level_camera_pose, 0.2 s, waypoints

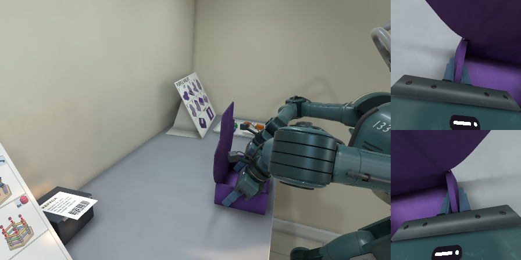R 182 459 865, -53 84 15, 29 1 96, 14. L 119 460 650, -52 84 16, 30 0 95, 9. Base. Camera 480, 2 35 94, 100 -5 0
R546615466447584515529501596014 L530615413448584516530500595009 B500500500

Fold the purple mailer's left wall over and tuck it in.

R545618466446582518531499595014 L529619412445582515530503595015
